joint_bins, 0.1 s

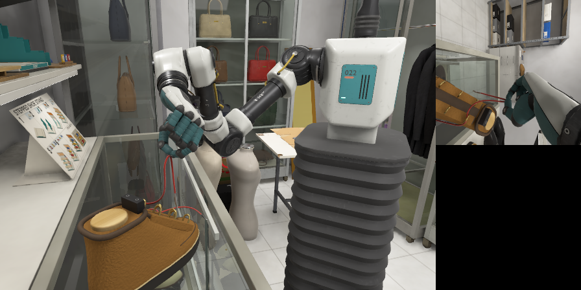R joints 39 30 109 60 -94 -69, 570 -286 255, 64 -11 -76, 16 99 -1, 0, tips 18 39 108, 19 51 109, 7 46 62, -10 43 56, -22 42 51. Torso joints 407. Base. Camera 985 36 446, -84 -44 -31, -46 89 0

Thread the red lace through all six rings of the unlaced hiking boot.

128 128 128 128 128 128 0 128 128 128 128 128 128 128 128 128 128 128 128 128 128 128 128 125 121 131
